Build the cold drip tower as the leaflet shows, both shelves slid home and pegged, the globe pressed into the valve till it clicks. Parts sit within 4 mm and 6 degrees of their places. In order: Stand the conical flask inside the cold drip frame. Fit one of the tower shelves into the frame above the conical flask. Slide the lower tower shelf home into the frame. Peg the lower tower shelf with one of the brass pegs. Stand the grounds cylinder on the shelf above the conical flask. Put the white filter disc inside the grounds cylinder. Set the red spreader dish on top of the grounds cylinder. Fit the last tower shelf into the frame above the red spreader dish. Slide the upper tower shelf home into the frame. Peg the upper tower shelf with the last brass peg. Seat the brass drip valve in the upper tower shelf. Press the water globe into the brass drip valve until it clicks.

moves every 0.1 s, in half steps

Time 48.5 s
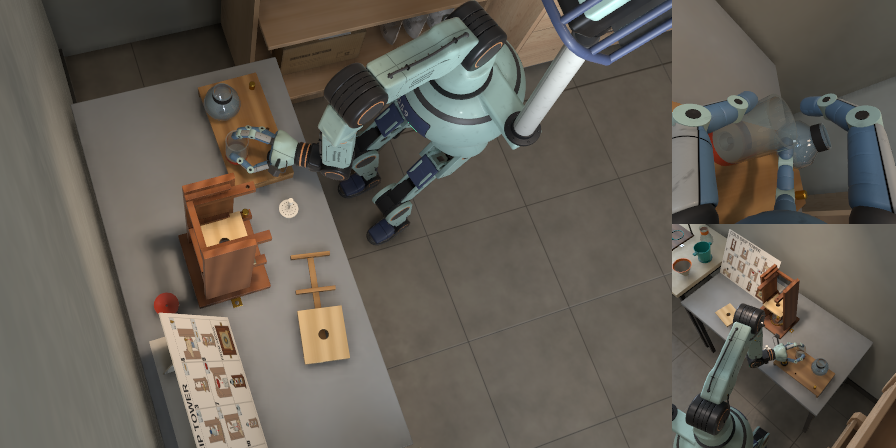C569 R506955455403515522512450586053t500463646i523513644m467522647e563858440

Rm511489497
hold
R500496500
R500476500
R502454496500498500500
R512448477500494500500
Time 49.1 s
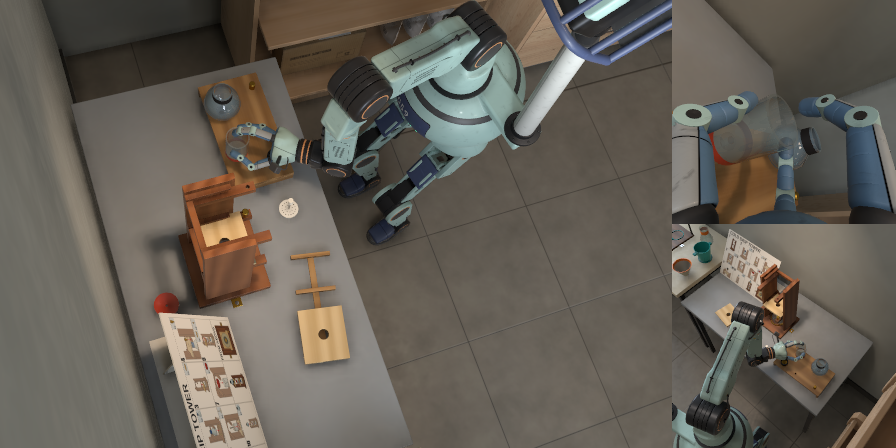C569 R507948454403515520511451586052t500463646i522513644m467522647e564853441

R522452455500488500500
R532454435502482499500t500509498m510487496
R536452423502478499500
R537452421500476500500
R540454421500476500500
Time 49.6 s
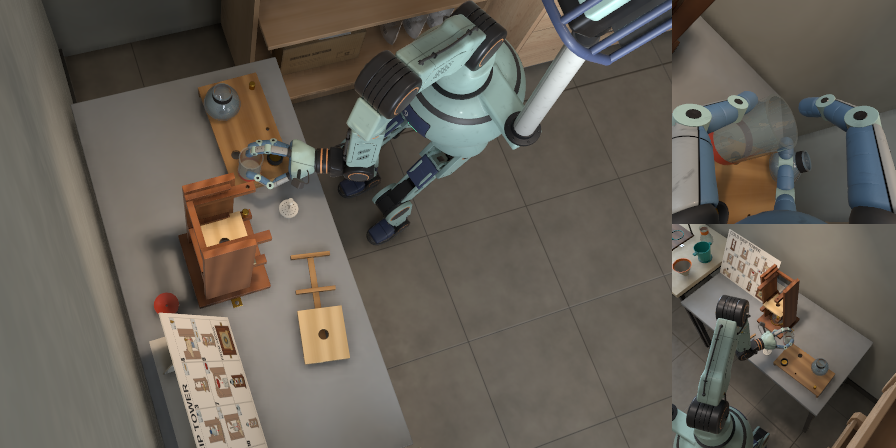C569 R516935434401515502494450586052t500462646i522513644m467522646e575839437

R541454423500476500500
R541452423500478500500
R540452421500476500500
R539454420500476500500
R532456419498478501500m509487497
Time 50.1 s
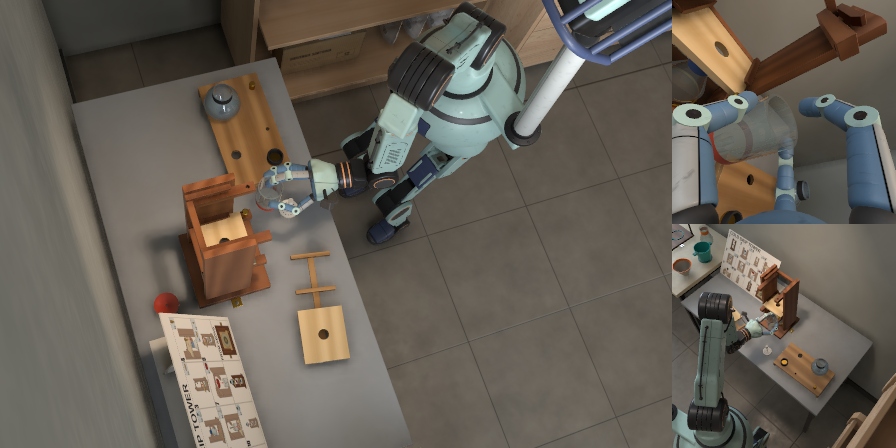C569 R527922411403516480475450583052t500462646i522513644m467522646e589827436

R527460419498478501500
R524464426499480503500
R519472441498484501500
R510484469500490500500
R503494489
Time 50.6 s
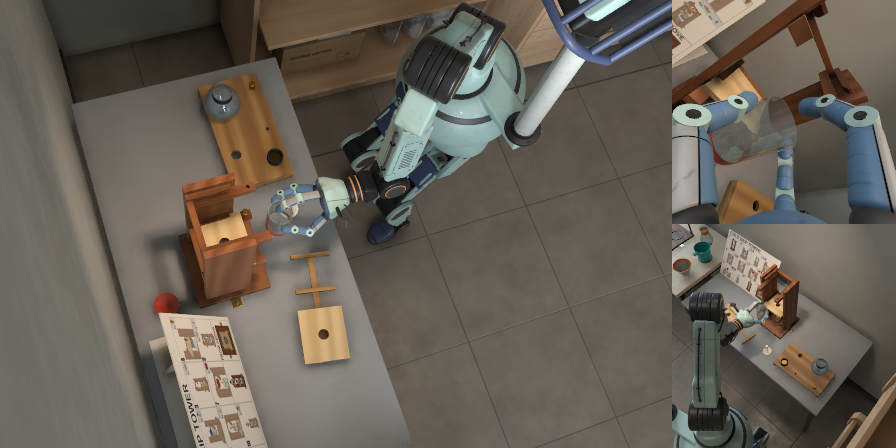C569 R531915396407515467464450579053t500462646i522513644m467521647e595821437

hold
hold
R470500492
R440502480
R428504475497500499500
